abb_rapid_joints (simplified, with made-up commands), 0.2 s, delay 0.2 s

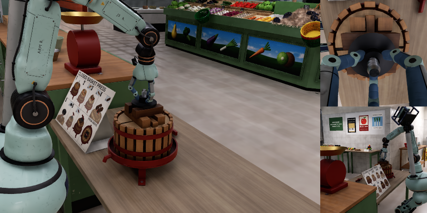R joints -2 -3 116 12 53 19, 373 55 296, 6 17 -98, 91 -41 -1, 33, tips 0 -25 146, 21 12 146, -21 12 146. Torso joints 211. Base. Camera -83 -974 701, 42 83 -37, 90 -44 4
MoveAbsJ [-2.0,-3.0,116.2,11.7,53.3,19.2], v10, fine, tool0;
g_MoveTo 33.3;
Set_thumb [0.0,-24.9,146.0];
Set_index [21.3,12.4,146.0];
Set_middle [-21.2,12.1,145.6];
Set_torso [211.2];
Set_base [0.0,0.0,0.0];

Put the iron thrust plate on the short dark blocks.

MoveAbsJ [-2.0,-2.7,116.4,11.8,52.7,19.2], v10, fine, tool0;
g_MoveTo 16.9;
Set_thumb [0.0,-26.0,146.0];
Set_index [20.3,12.3,146.0];
Set_middle [-20.2,12.1,145.6];
Set_base [-0.1,0.0,0.0];
